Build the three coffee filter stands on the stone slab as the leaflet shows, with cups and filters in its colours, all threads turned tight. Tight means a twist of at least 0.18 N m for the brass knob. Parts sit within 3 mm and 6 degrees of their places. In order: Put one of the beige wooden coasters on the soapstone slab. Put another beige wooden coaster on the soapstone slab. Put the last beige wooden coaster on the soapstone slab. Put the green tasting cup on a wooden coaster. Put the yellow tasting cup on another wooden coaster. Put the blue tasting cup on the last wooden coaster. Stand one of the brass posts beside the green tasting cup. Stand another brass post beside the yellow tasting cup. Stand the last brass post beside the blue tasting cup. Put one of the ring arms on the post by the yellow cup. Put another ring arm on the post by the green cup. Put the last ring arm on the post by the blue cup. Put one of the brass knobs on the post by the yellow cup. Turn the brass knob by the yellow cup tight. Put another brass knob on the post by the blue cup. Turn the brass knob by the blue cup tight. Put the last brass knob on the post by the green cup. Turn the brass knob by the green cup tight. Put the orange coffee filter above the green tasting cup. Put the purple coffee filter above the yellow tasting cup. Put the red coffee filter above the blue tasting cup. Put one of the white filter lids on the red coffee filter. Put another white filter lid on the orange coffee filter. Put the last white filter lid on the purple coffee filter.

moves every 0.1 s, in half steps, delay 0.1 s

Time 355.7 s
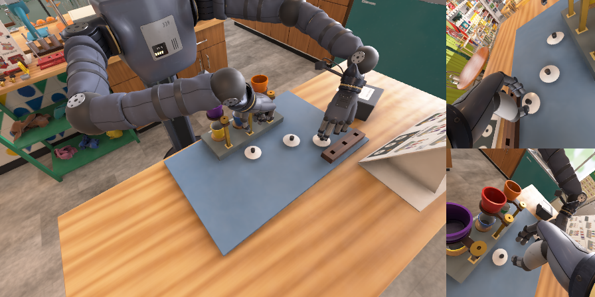C552 R512613359499600500569500573029t515524624i524568625m506568625r490540566l479539560e420572338 L572629367500600500553500585028t515475624i524432625m506432625r490460566l479461559e554568456

R500572496t500501500i500501500m500501500r500501500l500499500
R500552500i500501500r500500501l500499500
R500532500r500500501l500500501
R500516500
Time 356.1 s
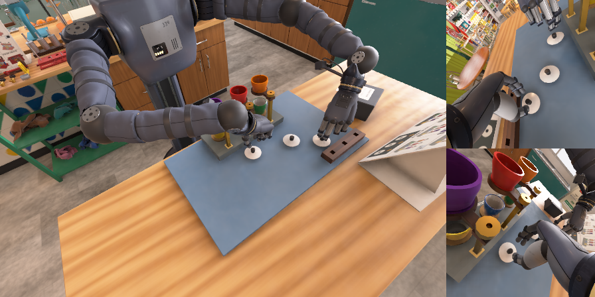C552 R512626359500600500568500574026t515527624i524568625m506568625r490540566l479538559e419578340 L572629367500600500553500585028t515475624i524432625m506432625r490460566l479461559e554568456

R498508501
hold
R500500500
hold
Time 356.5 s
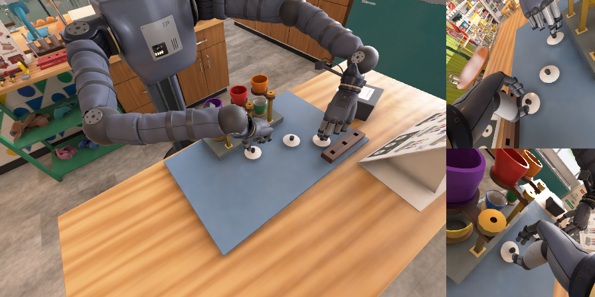C552 R512629359500600500568500574028t515525624i524568625m506568625r490540566l478539560e419580340 L572629367500600500553500585028t515475624i524432625m506432625r490460566l479461559e554568456

hold
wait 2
R498514501500498500500
R499528503e504506503
R499530503
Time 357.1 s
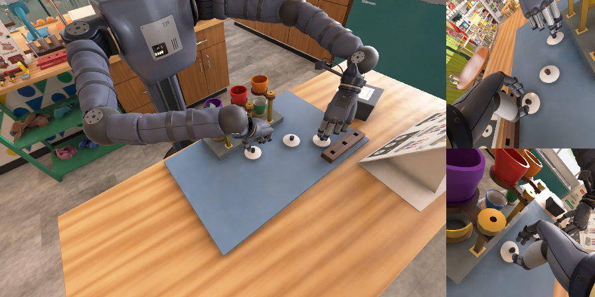C552 R512630359500600500567500574028t515525624i524568625m506568625r490540566l478539560e419580340 L572629367500600500553500585028t515475624i524432625m506432625r490460566l479461559e554568456

R500522500t500504500i500496500m500496500
R499516498t500505500m500495500
R500510500t500505500i500495500
Rt500504500i500495500m500495500
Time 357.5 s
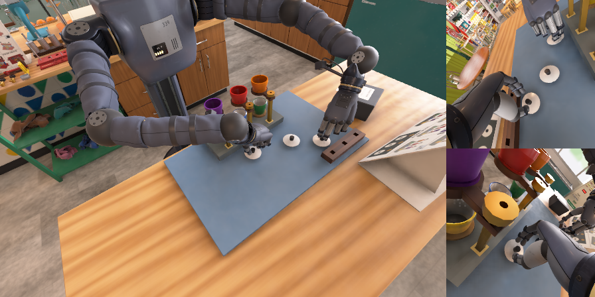C552 R512635359500600500567500574022t515528624i524566625m506565625r490540566l478539560e420582341 L572629367500600500553500585028t515475624i524432625m506432625r490460566l479461559e554568456

Rt500504500i500495500m500495500
Rt500504500i500495500m500495500
Rt500504500i500495500m500495500
Rt500505500i500495500m500495500
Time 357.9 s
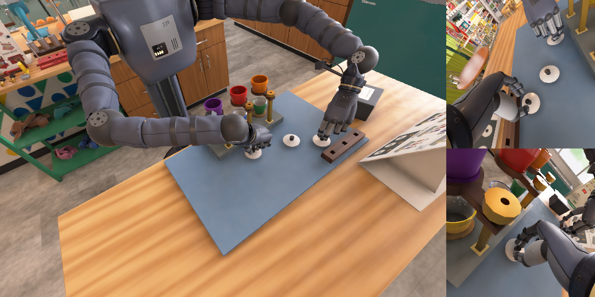C552 R512636359500600500567500574012t515533624i524560625m506560625r490540566l478539560e420582341 L572629367500600500553500585028t515475624i524432625m506432625r490460566l479461559e554568455

Rt500501500i500499500m500499500
Rt500506498i499498499m500498499r500500499
Rt501510496i499496498m499496497r500500497l501500497
Rt501512496i499495498m499495497
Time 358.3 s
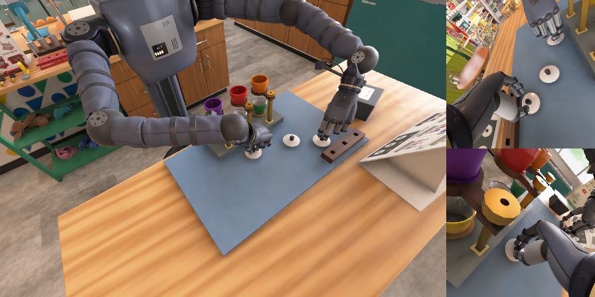C552 R512636359500600500567500574010t515534625i524558626m507558626r490540566l478539560e420582341 L572629367500600500553500585028t515475624i524432625m506432625r490460566l479461559e554568456

Rr500500497
Rt501511497i499494498m500495498r500500497l501500497
hold
Rr500500497
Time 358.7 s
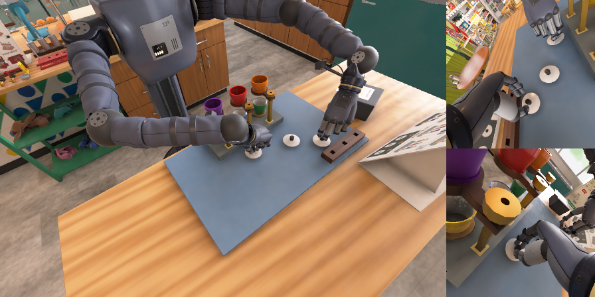C552 R512636359500600500567500574007t515535624i524558625m506557625r490540562l479539556e420582341 L572629367500600500553500585028t515475624i524432625m506432625r490460566l479461559e554568455

R500496500r500500497l500500498
R500476500
R500452500
R498424501r500501498l500501498
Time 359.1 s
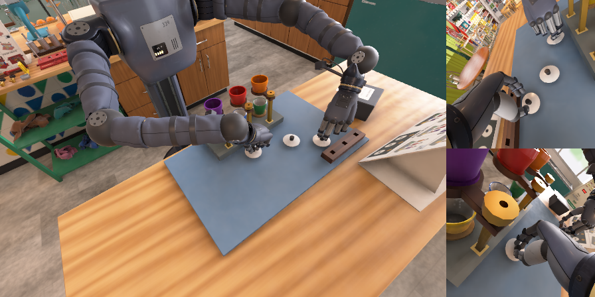C552 R512634359500600500567500574007t515536624i524558625m506557625r490540559l479539553e420582341 L572629367500600500553500585028t515475624i524432625m506432625r490460566l479461559e554568455

R498402501500502500500
R499390503e501442490
R499388503500502500500r499501499l500501499e502436492
R498388505500504500500e502438495
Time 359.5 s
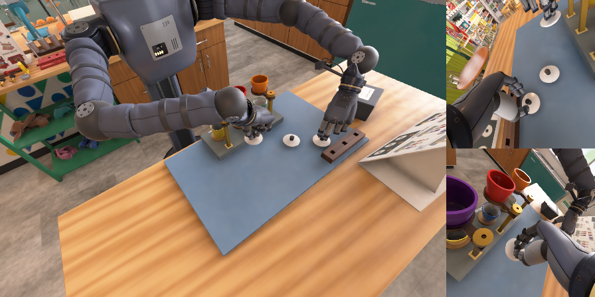C552 R512614359500600500568500574007t515536624i524558625m506557625r491541557l479540552e419572338 L572629367500600500553500585028t515475624i524432625m506432625r490460566l479461559e554568455

R496394514500510500500
R490418531498526501500t500510497r500502499l500501500
R483446548498540501500
R481472564499550498500
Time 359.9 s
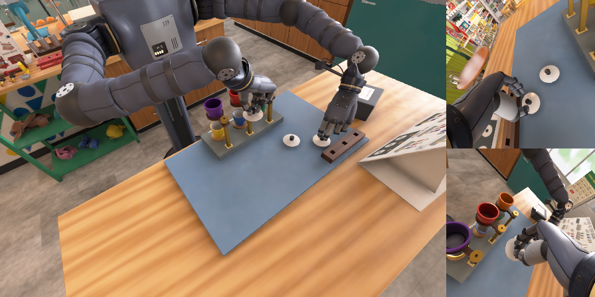C552 R511592363500600499575500566007t515535624i524558625m506557625r490542556l478541551e418560337 L572629367500600500553500585028t515475624i524432625m506432625r490460566l479461559e554568455

R477488570498556497500
R477494573498560497500e478450498
R479496574501560497500e497444506
R481498568501554497500
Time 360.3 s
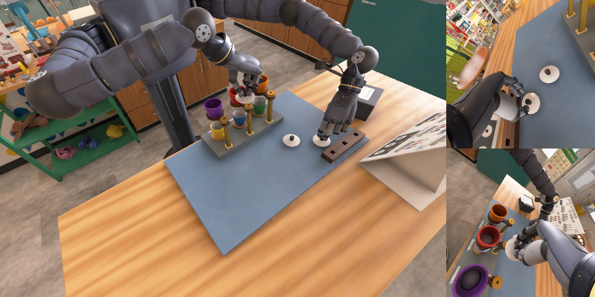C552 R506588377502600497595500531007t515535624i524558625m506557625r490543556l478542551e412551335 L572629367500600500553500585028t515475624i524432625m506432625r490460566l479461559e554568455

R481502561499548498500
R485508547501538497500
R491512533501528497500
R495512519500518500500
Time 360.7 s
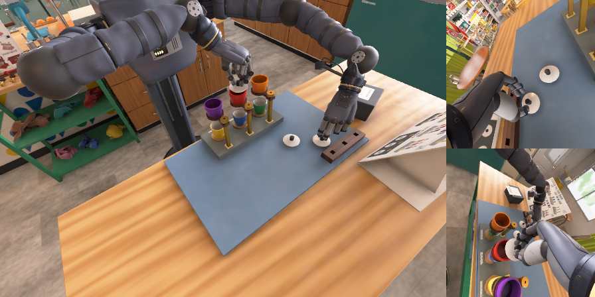C552 R502589391503600496600497494007t515535624i524558625m506557625r490543556l478542551e417542339 L572629367500600500553500585028t515475624i524432625m506432625r490460566l479461559e554568455

R496510509500508500500
R499508503
R498504501500502500500
hold
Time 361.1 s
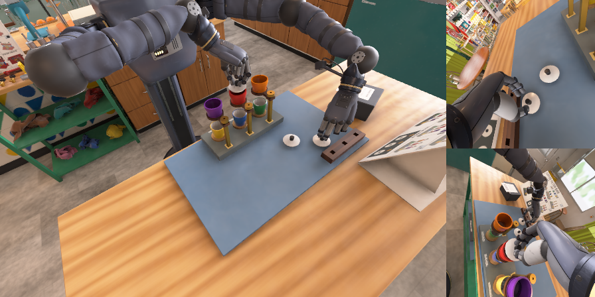C552 R501591392503600496599496488007t515535624i524558625m506557625r490543556l478542551e418542339 L572629367500600500553500585028t515475624i524432625m506432625r490460566l479461559e554568455

R500500500
hold
hold
Ri498493498
hold
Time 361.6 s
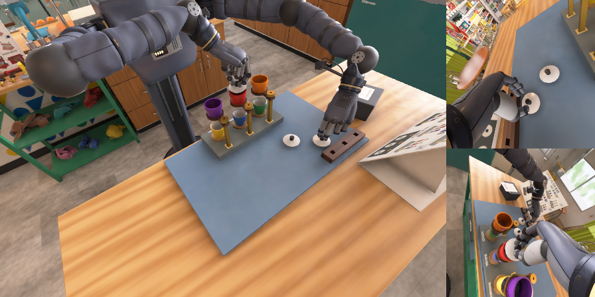C552 R501591392503600496599497487007t515535624i524558625m506557625r490543556l478542551e418543339 L572629367500600500553500585028t515475624i524432625m506432625r490460566l479461559e554568455

hold
R498508501
R499516503
R500516500
